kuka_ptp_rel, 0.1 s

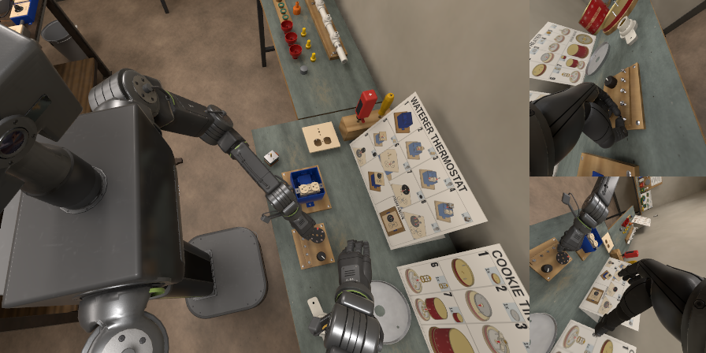R joints 59 69 -71 127 70 -43 -36, 464 -170 314, 50 -4 -87, 9 100 0, 81, tips 13 -10 103, 18 89 104, 3 90 105, -11 90 102, -24 88 86. L joints 23 24 -68 90 21 -41 3, 402 -6 24, 11 6 -99, -50 86 0, 0, tips 14 -29 90, 16 -46 92, 5 -38 53, -8 -34 49, -17 -32 48. Torso joints 941. Base. Camera 289 -184 953, 3 40 -92, 98 -20 -6

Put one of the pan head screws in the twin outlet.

L: PTP_REL {A1 0.05, A2 0.42, A3 0.19, A4 1.42, A5 -0.01, A6 -1.06, A7 0.29}
L: GRIP(0.0)
